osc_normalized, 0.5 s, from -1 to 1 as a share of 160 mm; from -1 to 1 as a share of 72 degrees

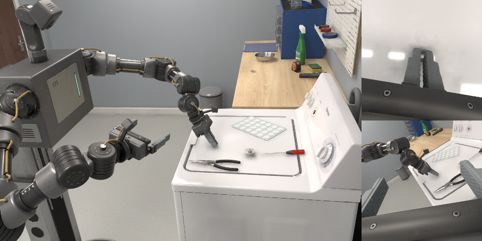R 529 -237 305, 32 94 -7, 92 -33 -21, 110. L 655 192 16, 49 -6 -87, -11 -99 0, 6. Camera 855 -1113 775, -23 87 -43, 97 21 -9

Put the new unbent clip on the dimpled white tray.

[0.000, 0.000, 0.000, 0.000, 0.000, 0.000, -1.00, 0.137, 0.124, 0.267, -0.003, -0.030, 0.022, 1.00]
